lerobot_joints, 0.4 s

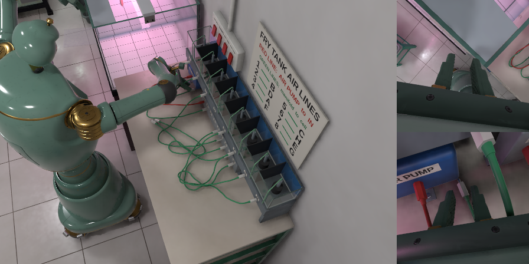R joints 93 21 -114 79 79 -98 138, 620 -225 36, 45 -50 -74, -62 -77 14, 26. L joints 122 53 -74 116 151 -134 115, 434 237 383, 35 0 -94, 1 -100 0, 26. Torso joints 316. Base. Camera -192 -944 1351, 41 33 -85, 64 -77 2
{"right_j1.pos": 92.7, "right_j2.pos": 20.9, "right_j3.pos": -113.7, "right_j4.pos": 79.1, "right_j5.pos": 79.1, "right_j6.pos": -98.4, "right_j7.pos": 137.9, "right_grip.pos": 23, "left_j1.pos": 122.1, "left_j2.pos": 53.2, "left_j3.pos": -73.8, "left_j4.pos": 116.5, "left_j5.pos": 150.6, "left_j6.pos": -134.4, "left_j7.pos": 115.5, "left_grip.pos": 24, "t1.pos": 316.1, "forward.pos": 0.0, "left.pos": 0.0, "turn_left.pos": 0.0}

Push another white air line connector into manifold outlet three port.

{"right_j1.pos": 90.2, "right_j2.pos": 20.9, "right_j3.pos": -113.7, "right_j4.pos": 75.0, "right_j5.pos": 75.5, "right_j6.pos": -93.9, "right_j7.pos": 134.1, "right_grip.pos": 23, "left_j1.pos": 122.1, "left_j2.pos": 53.1, "left_j3.pos": -73.9, "left_j4.pos": 116.4, "left_j5.pos": 150.6, "left_j6.pos": -134.4, "left_j7.pos": 115.5, "left_grip.pos": 24, "t1.pos": 316.0, "forward.pos": 0.2, "left.pos": 0.0, "turn_left.pos": 0.0}
